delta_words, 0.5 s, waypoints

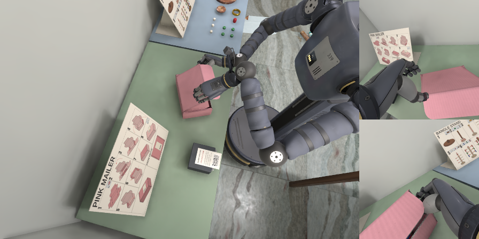R 107 867 662, -77 44 -46, -56 -11 82, 0, tips 17 39 124, 22 53 126, 2 49 125, -11 43 119, -28 49 109. L 117 746 454, -11 95 30, 92 -2 38, 64, tips 15 -7 124, 21 -87 126, 4 -86 125, -12 -87 122, -27 -89 109. Base. Camera 973, 1 92 39, 100 -1 0

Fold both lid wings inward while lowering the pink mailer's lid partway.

R down 9 tipright 1t503537479i497473486m502492496r499504502l500500500 L left 1 down 4 away 62 tipnear 9 cw 13 tipright 12 close 1t500500500i500500500m500500500r500500500l500501500 B500500500
